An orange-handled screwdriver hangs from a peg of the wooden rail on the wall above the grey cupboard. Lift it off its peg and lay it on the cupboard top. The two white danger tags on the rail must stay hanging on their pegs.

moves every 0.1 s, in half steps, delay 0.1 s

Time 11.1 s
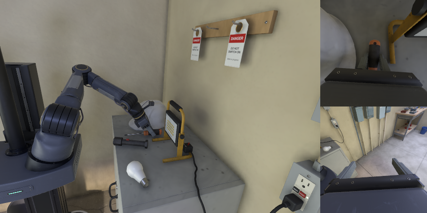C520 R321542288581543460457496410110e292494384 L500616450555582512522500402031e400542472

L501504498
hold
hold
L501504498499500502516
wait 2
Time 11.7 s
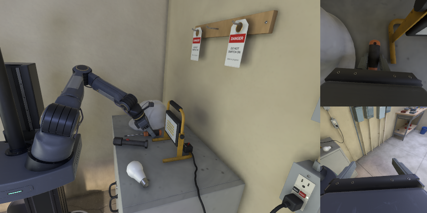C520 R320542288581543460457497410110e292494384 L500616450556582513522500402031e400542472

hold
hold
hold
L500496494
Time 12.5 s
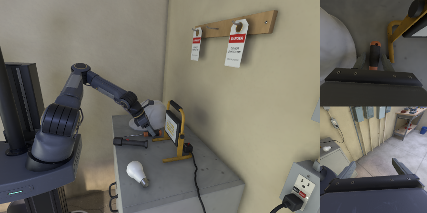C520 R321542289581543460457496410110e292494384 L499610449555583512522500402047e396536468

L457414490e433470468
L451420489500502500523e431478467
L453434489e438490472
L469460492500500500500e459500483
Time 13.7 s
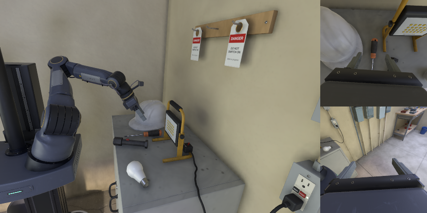C520 R321542288581543460457496410110e292494384 L486589446555582512522500402070e380532461

hold
hold
hold
hold
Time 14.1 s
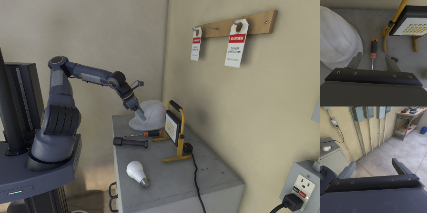C520 R321542288581543460457496410110e292494384 L486589446555582512522500402070e380532461

done
